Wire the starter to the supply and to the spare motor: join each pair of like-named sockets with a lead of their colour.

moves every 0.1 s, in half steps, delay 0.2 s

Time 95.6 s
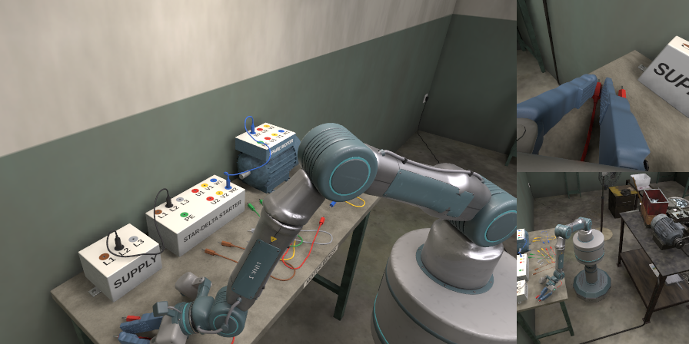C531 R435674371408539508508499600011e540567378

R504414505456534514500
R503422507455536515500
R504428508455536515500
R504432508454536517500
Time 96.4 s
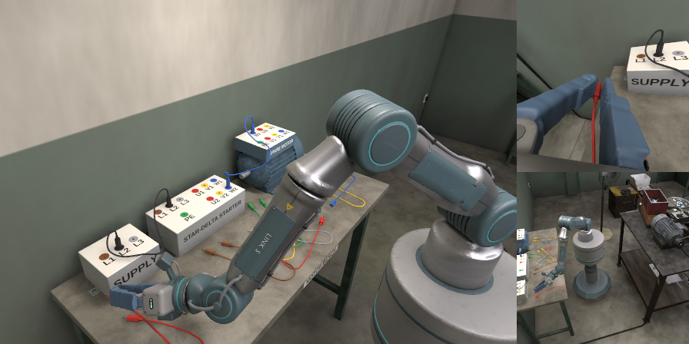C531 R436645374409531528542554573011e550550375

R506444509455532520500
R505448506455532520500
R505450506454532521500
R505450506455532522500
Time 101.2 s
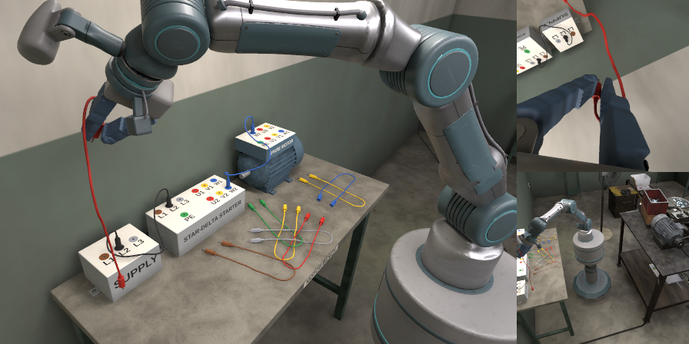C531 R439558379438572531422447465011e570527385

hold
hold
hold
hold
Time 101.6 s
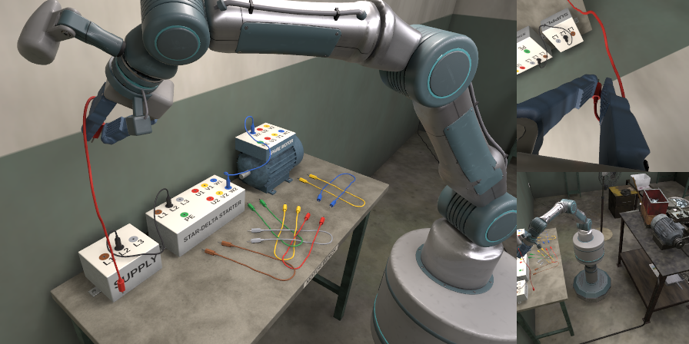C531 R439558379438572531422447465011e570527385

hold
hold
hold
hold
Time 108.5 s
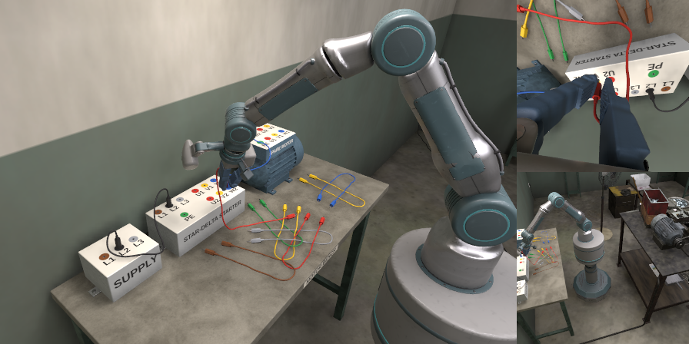C531 R483639465482592535407496464011e572525419

R477534516
R494520505
R502508501499500502500
hold
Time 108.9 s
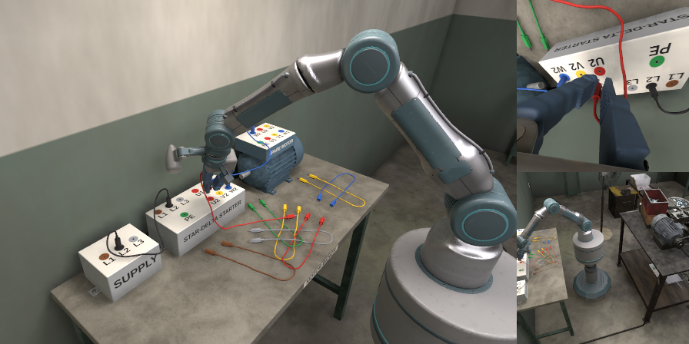C531 R473646471482592535407495464011e562535423

hold
hold
hold
hold
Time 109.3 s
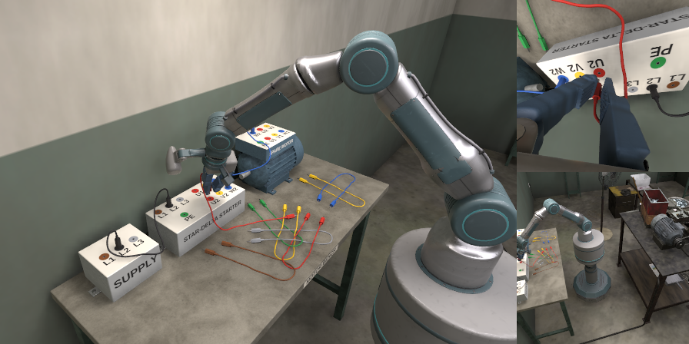C531 R473647471481592535407494464011e561536424

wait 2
R504504498
R506510499498500499500
R504512498
R503508500500500500500
R503508500
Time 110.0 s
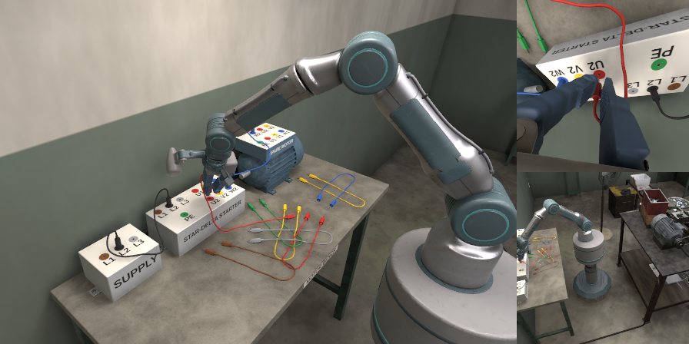C531 R473648471482592534407495464011e561537424

R503508500
R503508500
R503510500
R503512500
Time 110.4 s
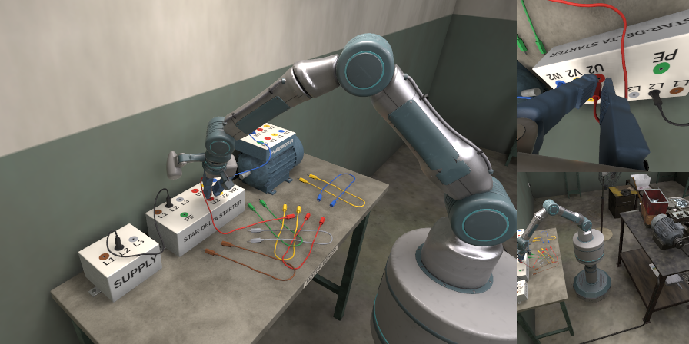C531 R473651471482592534407495464011e560538425

R503514500498500499500
R503514500
R503518500
R504524498
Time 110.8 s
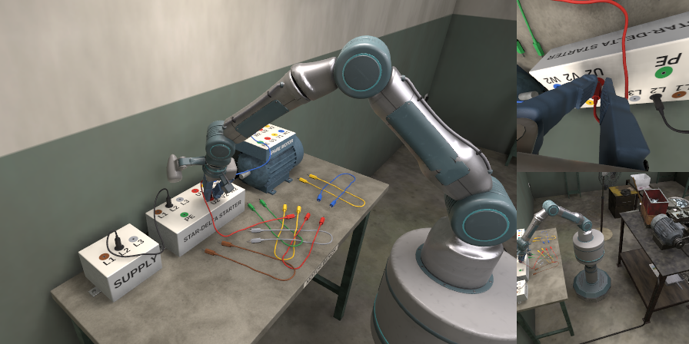C531 R473653471482592534407495464011e558539425

R504524498
R506522499
hold
R504512501
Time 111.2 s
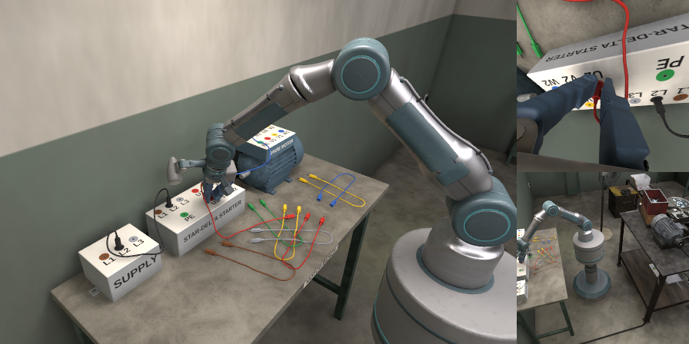C531 R473655470482592535407495464011e558540425

R504504501
R504498501
R503496502
R503494502
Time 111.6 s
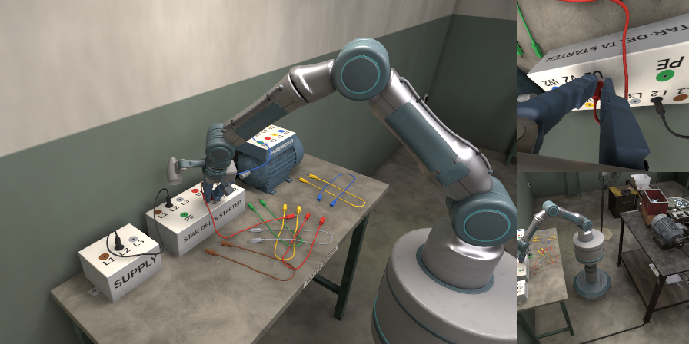C531 R473655470482592534407495464011e558540425

hold
hold
R503496502500500500510
R503496502500500500508
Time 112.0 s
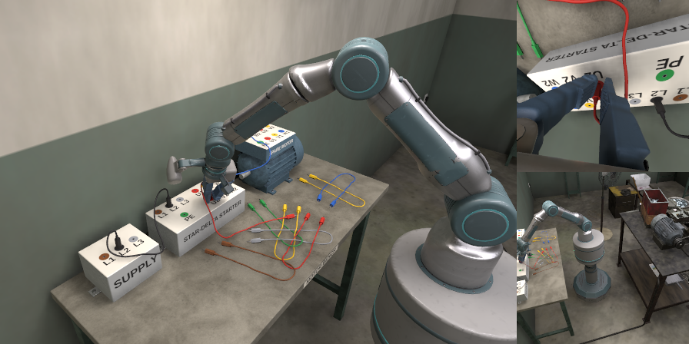C531 R473655470482593533407495464011e558540425

hold
hold
R503494500
R504488498
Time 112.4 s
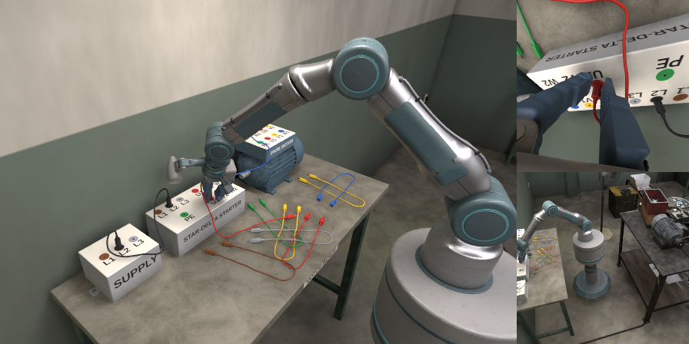C531 R473655471483593533407495464019e558540425

R503478495
R505464493
R505448489
R507432486
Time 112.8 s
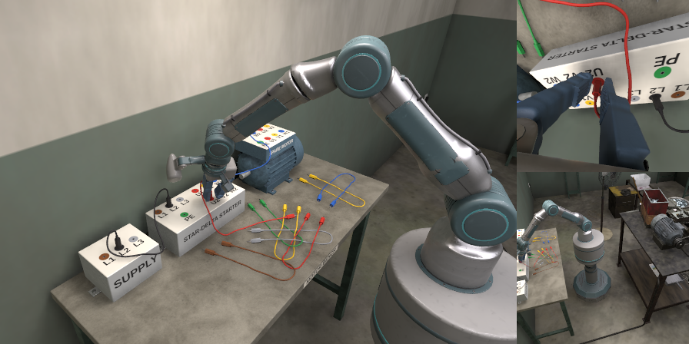C531 R473652470483593533407495464019e559539425

R515430486
R524436490500498497500
R543450498496490488500
R564462503491478474500
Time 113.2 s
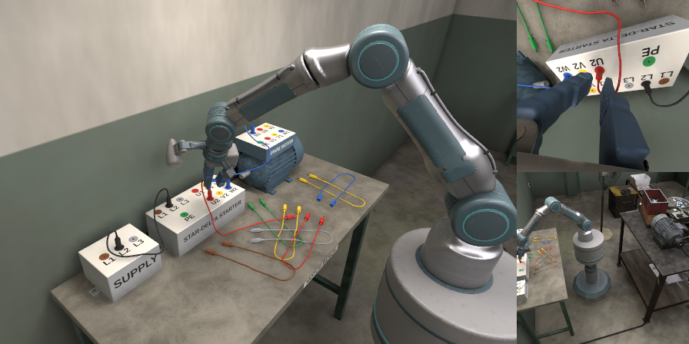C531 R475639468483593533407495464019e564533422

R579476506488470465508
R585488508487468459500
R584496509486466456500
R578500510485466455500
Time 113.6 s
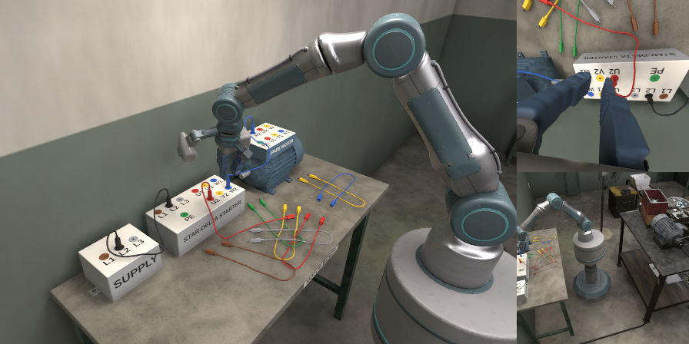C531 R488632468496597525415510449026e571528423

R574504510485466455500
R574508510485466455500
R571510510486464456500
R568510511486464456500
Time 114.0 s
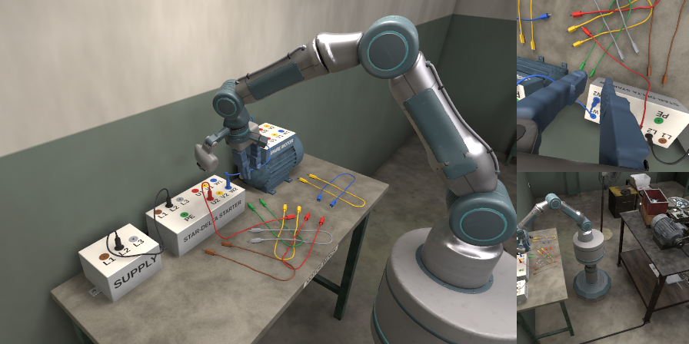C531 R504633470522596517437527427027e570529426

R568514511486466456500
R565516511486466456500
R562520512486466456500
R561522511486466456500
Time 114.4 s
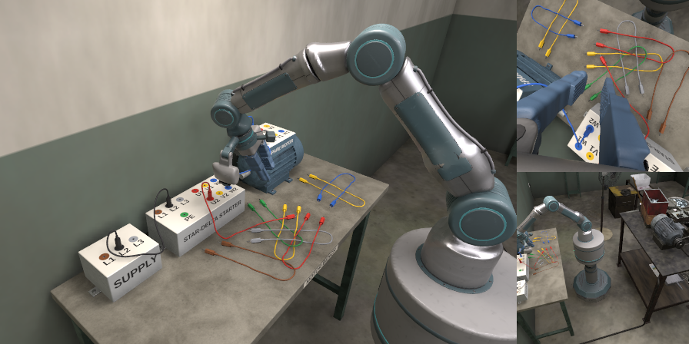C531 R518636472546587516468533411027e566533429

R558528511486464456500
R555534512486464456500
R551540511486466456500
R546546510486466456500
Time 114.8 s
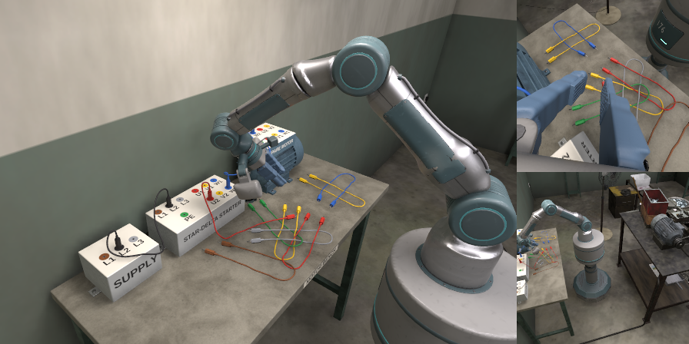C531 R531641475567571522503527404027e560540431

R540556509485466458500
R531566507487464459500
R523570506488470465500
R515568503491478474500
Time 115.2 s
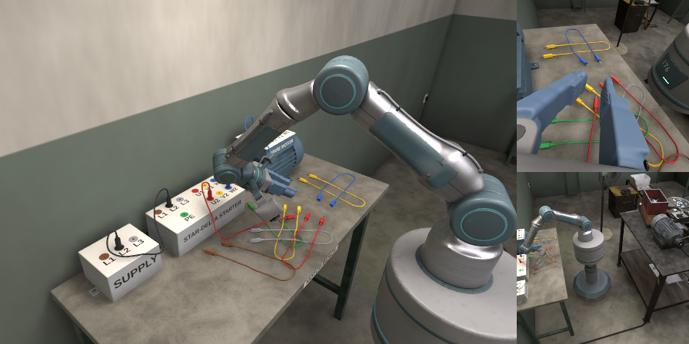C531 R539653477579550534534510406027e551550432

R508556503496488485500
R504538501499494494500
R503518500
hold
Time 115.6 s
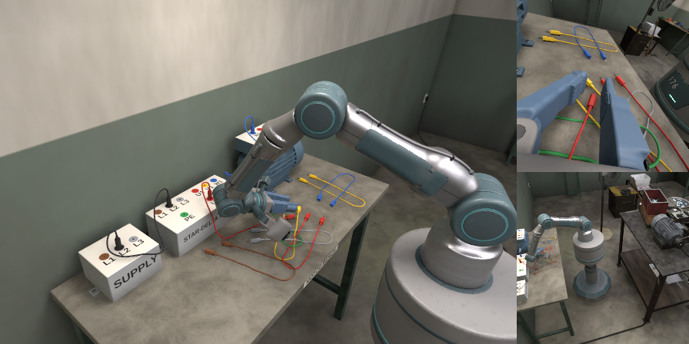C531 R542666478582538543548498412027e543564432

hold
R503498500
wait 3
R492504494498496503496
R482510490495492507500
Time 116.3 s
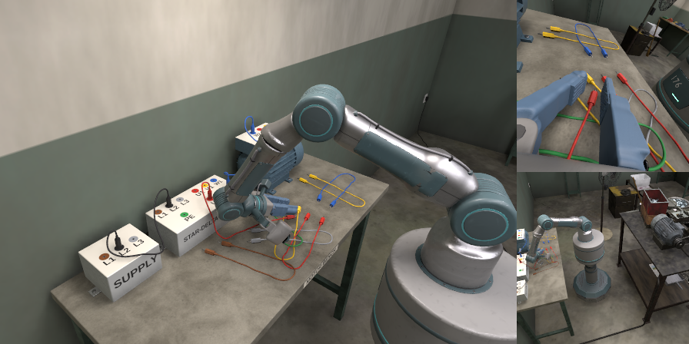C531 R542668478581539544548498412027e542566432

R487516491
R497520498
R502522501
R503518500
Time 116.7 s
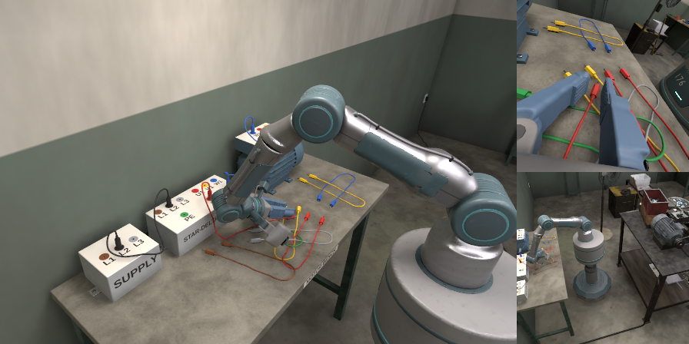C531 R539670476579542546551498414023e541567430

R506510499
R507502500
R509498504
R513498506
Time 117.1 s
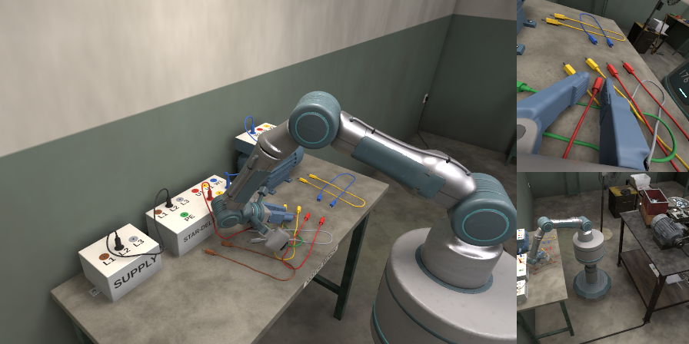C531 R539675476579542546551498414023e540570431

R514500505
R512502504
R509502501
hold
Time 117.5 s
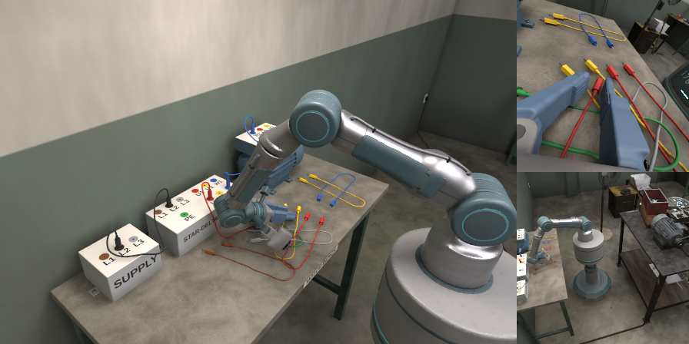C531 R541675477578542546551498414023e540569431

hold
R507502500500500500500
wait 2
R514500505
R520500506
R518500505
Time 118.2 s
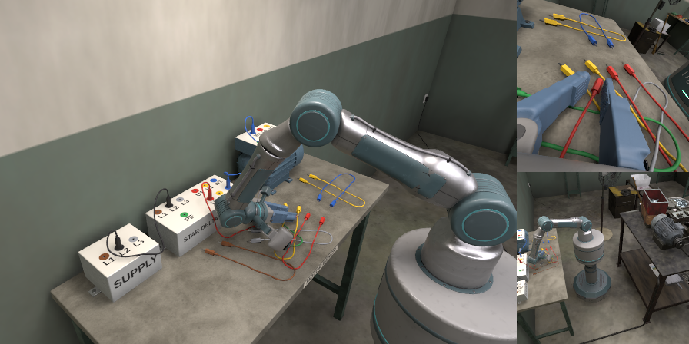C531 R541675477578542546551498414023e540569431

R510502502
hold
hold
hold
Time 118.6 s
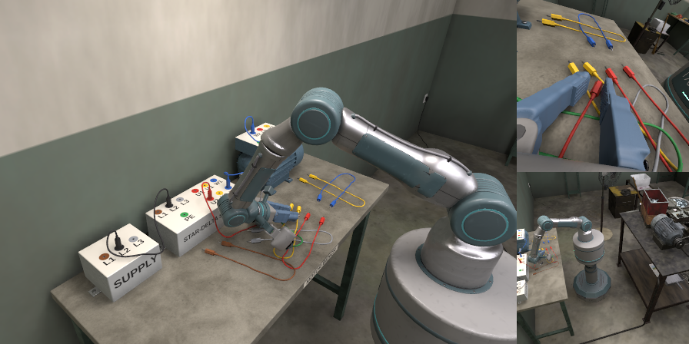C531 R543675478578542546551498414023e541568432

hold
hold
R509502501
R510502502500500500477
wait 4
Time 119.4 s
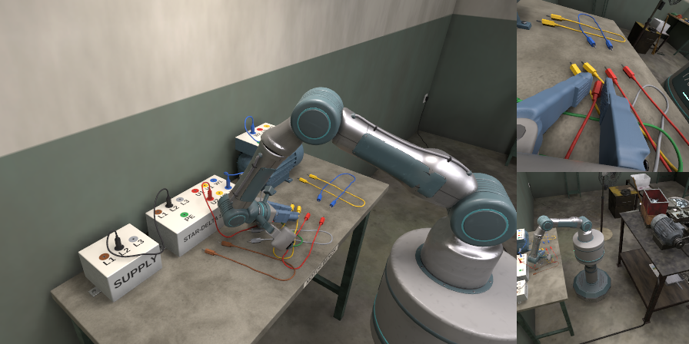C531 R543675478578542546551498414013e541568432

hold
R503500500
R493482485
R477460467
R459434447500500503500
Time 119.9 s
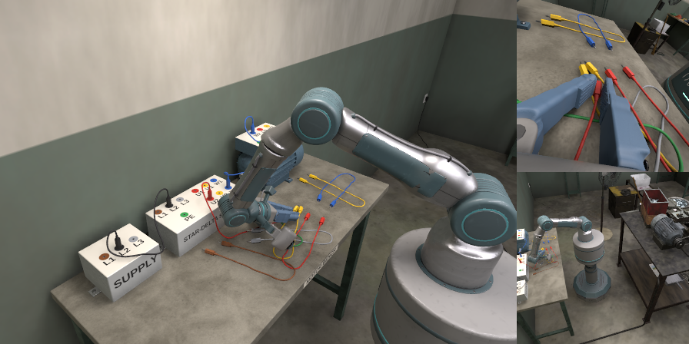C531 R543675478578542546551498414012e541568432

R450418436499498504500
R445410432498496513500
R442412436498494523500
R441412437497494532500
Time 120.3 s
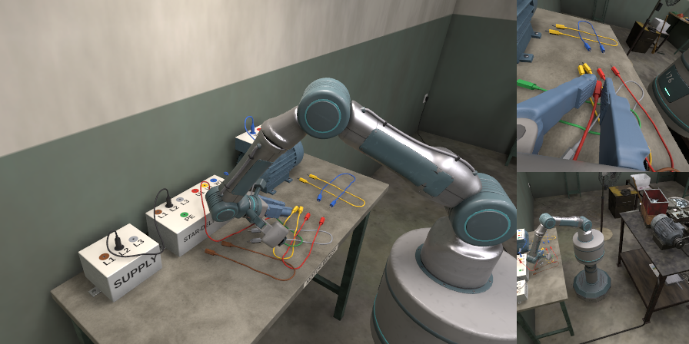C531 R534661467576544547553499415012e542561424

R441412437495496535500
R442408440493498539500
R441406444490500542500
R441404452489502544500
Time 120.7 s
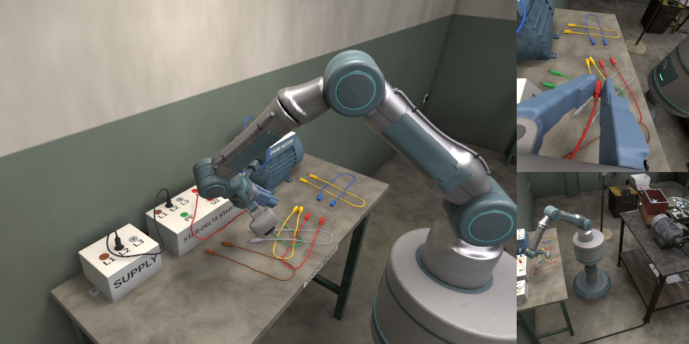C531 R521642453562562549555510417012e552544413

R440400456488502545500
R441396466487504547500
R444392478487508547500
R451390500487512547500
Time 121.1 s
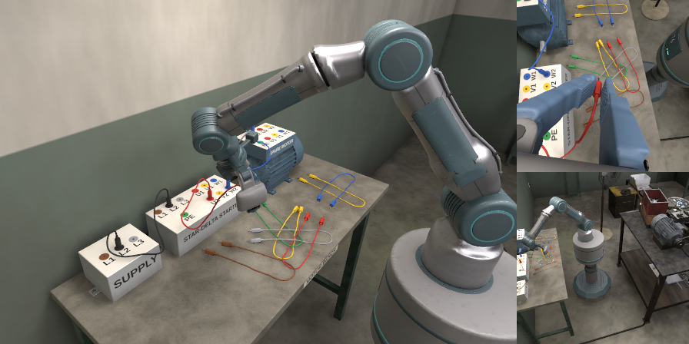C531 R507622443538582542549521415012e566529408

R456390521487516547500
R467396548488522545500
R479406573488526542500
R491424594488528538500
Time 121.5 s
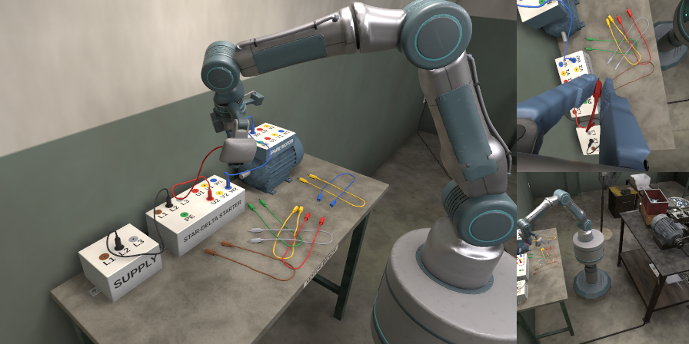C531 R496599445511594532531527409012e579520409

R502440606490530535500
R512456613491532530500
R518466617493532527500
R523478618493532524500
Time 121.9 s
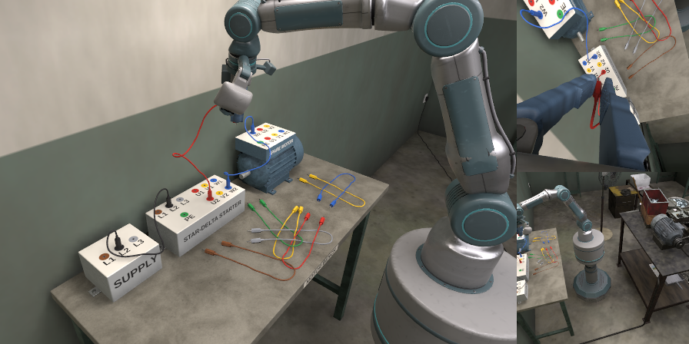C531 R495584465491597523503523403012e588516416

R524488619493532524500
R529498620492532521500
R530504621494532520500
R531512619495530518500
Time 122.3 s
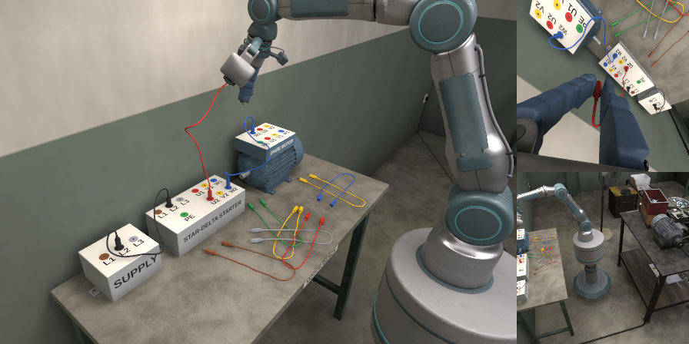C531 R499581491478596520476515404012e592516425

R533520618496528517500
R533530613494528515500
R533540611494526513500
R531554602493524510500
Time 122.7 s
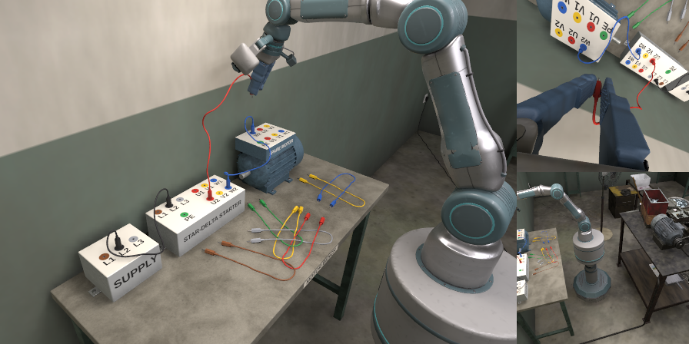C531 R506584517471593521454505411012e593519436

R528570593493522507500
R523588572493516503500
R517600553493510500500
R511592527
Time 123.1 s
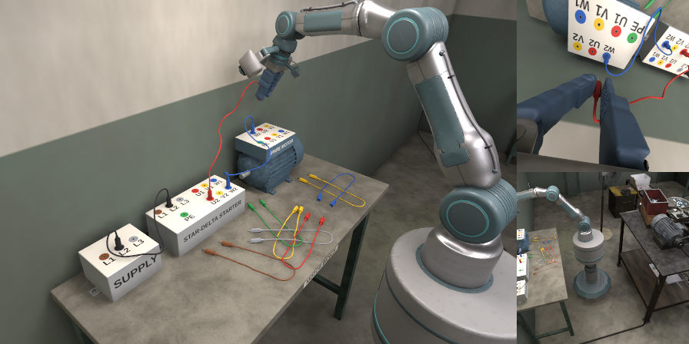C531 R512598538468593520440496420012e591526449

R506576512500502500500
R504548501
R502528497
R502510497
